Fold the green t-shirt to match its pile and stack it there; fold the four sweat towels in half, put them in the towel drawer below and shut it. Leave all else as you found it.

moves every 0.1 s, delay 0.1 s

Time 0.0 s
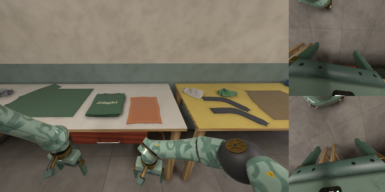C531 R505660326500600500402500518110e556568290 L420643323500600500402501518110e391528295 E510530

hold
E510499
E534496
E568492
E599488
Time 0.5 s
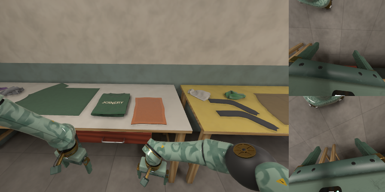C530 R509661325500600500402500522110e559568288 L425643327500600500403501522110e394528300 E513530

E619485
E622485
E608487
E578491
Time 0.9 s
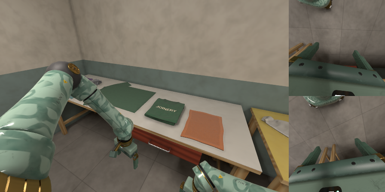C527 R552662310500600501423500563110e580569255 L477644350500600499423501563110e438529339 E539527

hold
hold
hold
hold
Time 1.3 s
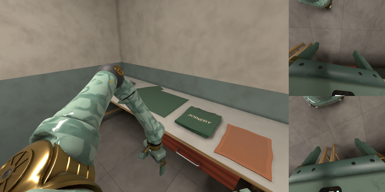C525 R573663293500600500442500582110e585570232 L511645351500600499442501582110e471530351 E555525

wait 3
E496500
E479500
E453500
E423500
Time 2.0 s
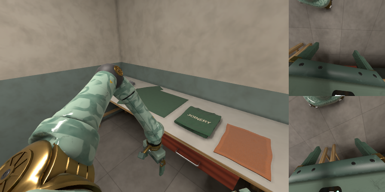C525 R572663295500600501441500580110e585570234 L509645351500600499441501581110e468530351 E554525

E394500
E370500
E352500
E341500
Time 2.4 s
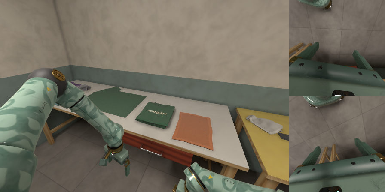C525 R539663317500600501414500551110e575570267 L459645344500600499414501551110e422530328 E530525

E338500
E343500
E355500
E375500
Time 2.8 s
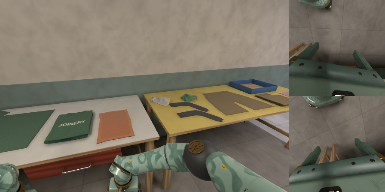C525 R471663321500600500401500484110e531570305 L392645290501600500401501484110e374530254 E491525

E401500
E432500
hold
hold
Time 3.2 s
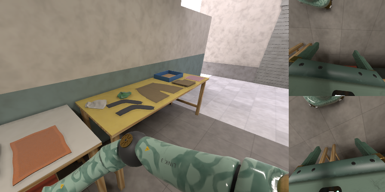C525 R431663297499600500420500440110e491570310 L375645234501600500420501440110e376530193 E463525

hold
hold
hold
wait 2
R510495505 L502497501
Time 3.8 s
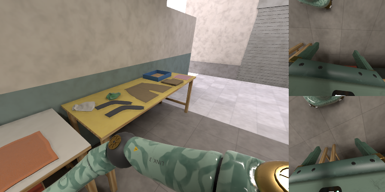C525 R427663293499600500424500436110e486570310 L374645226501600500423501436110e378530186 E460525

R520490511 L504494503
R530485517 L507491506
R537482520 L509489507
R540480522 L509489506
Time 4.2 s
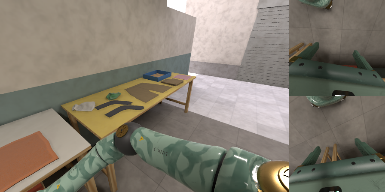C525 R434659297499600500424500436110e492565318 L376643228501600500423501436110e378528187 E460525

R541480522 L508489506
R540480522 L509489506
R540480522 L509489507
R541480523 L509489507
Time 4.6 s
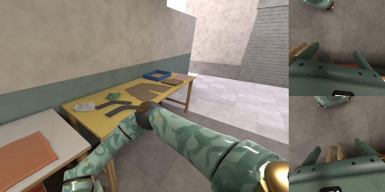C525 R450651306499600500424499435110e507555332 L379639230501600500423501436110e379525188 E460525

R541480523 L508489507
R540480522 L508488507
R540480522 L508489506
R540480522e548488509 L509489506e502496500
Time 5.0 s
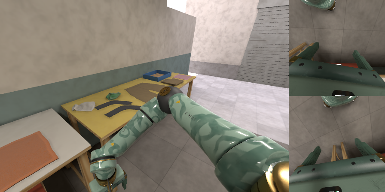C525 R469642316499600500424499436110e524545340 L383634234501600500423501436110e380521190 E460525

R541480522e552493507 L509489506e500499496
R541480523e554495503 L508489506e500499496
R541480523e553496499 L509489506e502496502
R540480522e553499495 L509489507e503494504
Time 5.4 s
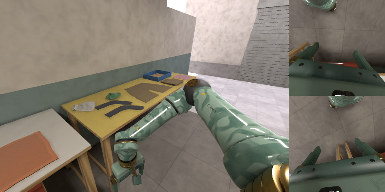C525 R484634325499600500424499435110e547541343 L386629236500600500423500436110e381519189 E460525

R539481521e550501491 L508489507e501497500
R531485517e538500491 L507492505e499501497
R521490512500500499500e524499493 L504495503e499502497
R511495506 L502498501e499502497
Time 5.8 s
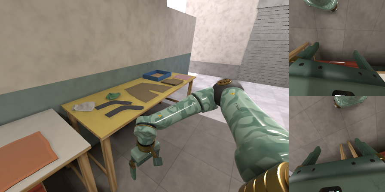C525 R502625335499600500424499435110e568541339 L390625240500600500423500436110e381518190 E460525

hold
hold
R501500500
hold
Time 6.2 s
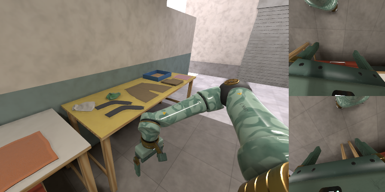C525 R505624336499600500424500435110e572540338 L390624240500600500423501436110e381518189 E460525

L500499500 B501502500
B502507501
B503512501
B504517502
B505521503
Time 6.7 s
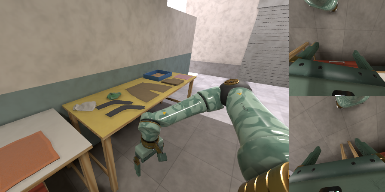C525 R505624336500600500424500436110e571540338 L390624240500600500423500436110e381518189 E460525

B507526503
B508530503
B509535504
B510539505
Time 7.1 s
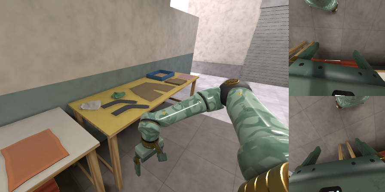C525 R505624336500600500424500436110e569540338 L390624240500600500423500436110e379518188 E460525

B511543505
B512547505
B513550505
B514553506
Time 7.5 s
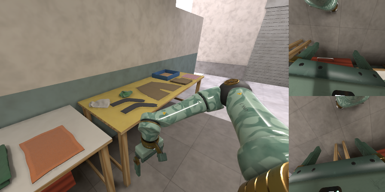C525 R505624336500600500424500436110e571540338 L390624240500600500423500436110e381518189 E460525

B515557506
B515560507
B516563507
B516565507
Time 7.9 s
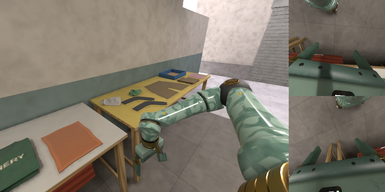C525 R505624336500600500424500436110e572540338 L390624240500600500423500436110e381518189 E460525

B517566507
B518568508
B518570508
B518571508
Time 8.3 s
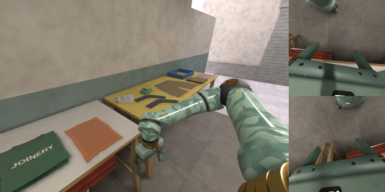C525 R505624336500600500424500436110e571540338 L390624240500600500423500436110e381518189 E460525

B518571508
B518572508
B518572508
B518571508
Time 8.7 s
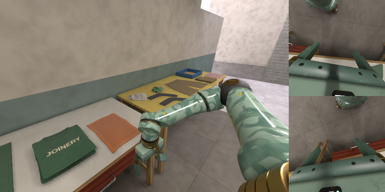C525 R505624336500600500424500436110e572540338 L390624240500600500423500436110e381518189 E460525

B518571508
L500500500500500501500 B518570508
L500500499 B518569508
B517567507
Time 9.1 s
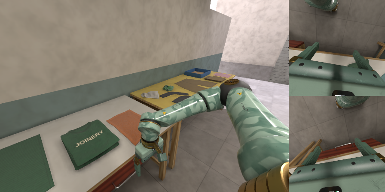C525 R505624336500600500424500436110e568540337 L390624240500600500423500436110e378518187 E460525

B517565507
L501499500 B516563507
B515561507
B515558507
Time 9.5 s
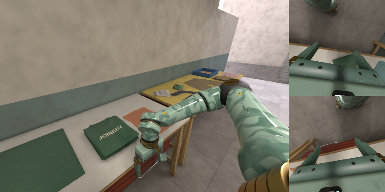C525 R505624337500600500424500436110e568540337 L390624240500600500423500436110e378518187 E460525

B514554506
B513551505
B512548505
B512544505
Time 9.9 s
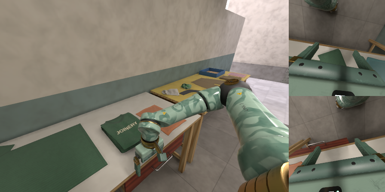C525 R505624336500600500424500436110e572540338 L390624240500600500423500436110e382518189 E460525

B511540505
B509536504
B508532504
B507527503
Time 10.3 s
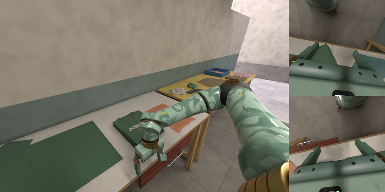C525 R505624336500600500424500436110e572540338 L390624240500600500423500436110e382518189 E460525

B506522502
B505518502
B503513502
B502508501
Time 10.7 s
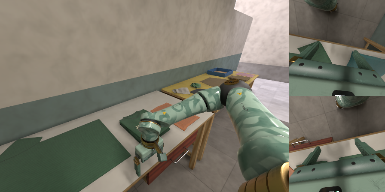C525 R505624337500600500424500436110e571540338 L390624240500600500423500436110e381518189 E460525

hold
hold
hold
hold
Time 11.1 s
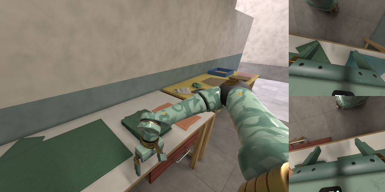C525 R505624337500600500424500436110e572540339 L390624240500600500423500436110e382518189 E460525

hold
E502500
E516503
E543508
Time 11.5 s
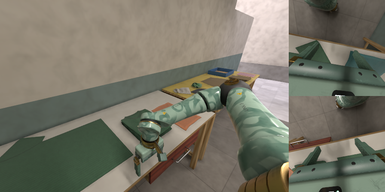C525 R505624337500600500423500436110e572540338 L390624240500600500423500436110e381518190 E460525

E577515
E607521
E626525
E629526
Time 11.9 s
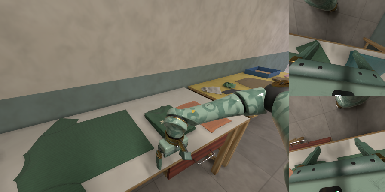C528 R535623331500600500409500458110e599539315 L398623269500600500409500459110e376517223 E476528

E616524
E588518
E553511
hold
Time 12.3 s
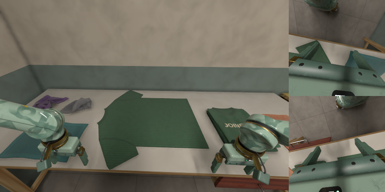C534 R582620301500600500400500508110e630537256 L432620314500600500400500509110e390514285 E505534

hold
hold
hold
hold
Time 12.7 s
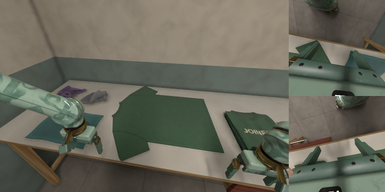C535 R588620294500600500401500517110e632536244 L440620320500600500402500518110e396514294 E510535

hold
E499503
E493521
E484551
E475583
E470603
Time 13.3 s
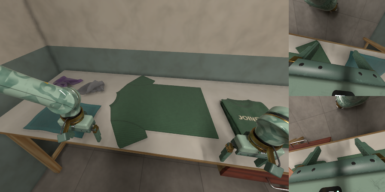C542 R585617299500600500401500513110e632533251 L437617319500600500401500514110e393511291 E508542

E470604
E475584
hold
hold
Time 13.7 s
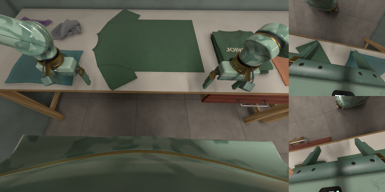C566 R576609315500600500400500501110e628525273 L426609316500600500400500501110e386503283 E501566

hold
hold
hold
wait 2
B501499500
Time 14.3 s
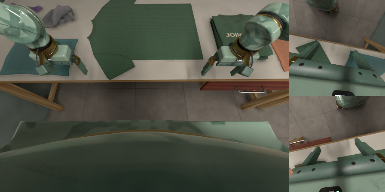C569 R575608317500600500400500499110e627525276 L425608316500600500400500500110e385502283 E500569

B505492500
B511482500
B517473500
B520468500
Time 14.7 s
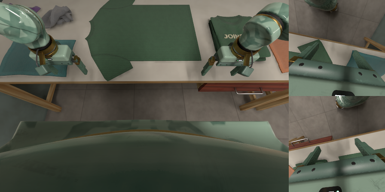C569 R575608317500600500400500499110e627525275 L425608316500600501400500500110e385502282 E500569

B519470500
B515477500
B508486500
hold
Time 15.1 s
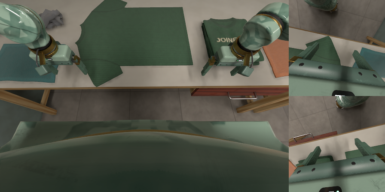C569 R574608317500600500400500499110e626525275 L424608316500600500400500500110e385502282 E500569

hold
hold
hold
hold
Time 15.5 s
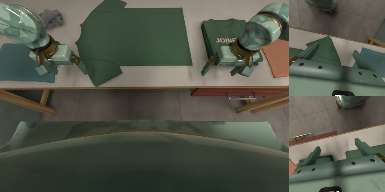C569 R575608317500600500400500499110e628525276 L425608316500600501400500500110e386502283 E500569

hold
hold
hold
hold
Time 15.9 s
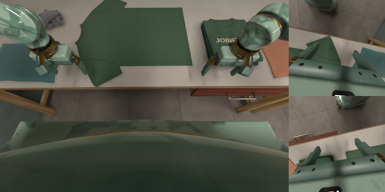C569 R575608317500600500400500499110e627525276 L425608316500600500400500500110e385502283 E500569

hold
R499499503500504500460 L501499500500504500460
R497498508500509500460 L503499502500509500460
R496498513500514500460 L505498503500514500460
R496498515500517500474 L506498504500517500471
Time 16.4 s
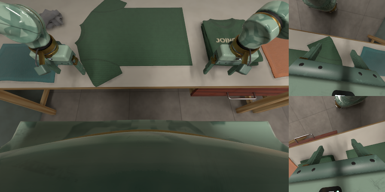C569 R574608319500600500400500506074e626525277 L425608317500600500400500506077e386503283 E500569

R496498516500519500500 L506498504500518500500
R496498516500519500500 L506497504500519500500
R495498516500518500500 L506497504500519500500
R496498516500518500500 L506498504500519500500
